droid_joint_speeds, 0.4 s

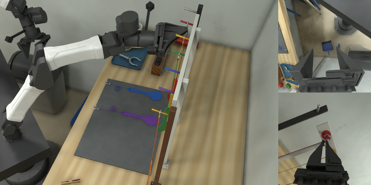R joints -15 39 48 -4 118 111, 692 -511 487, 73 -68 11, -36 -24 90, 9. L joints 35 8 117 42 71 75, 279 34 111, -1 -38 -92, -62 73 -30, 75. Camera 136 -1046 1080, 37 51 -78, 84 -54 4

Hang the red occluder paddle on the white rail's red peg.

[0.00, 0.01, -0.02, 0.00, 0.00, 0.01, 0.52, 0.00, 0.00, 0.00, 0.00, 0.00, 0.00, 0.00]
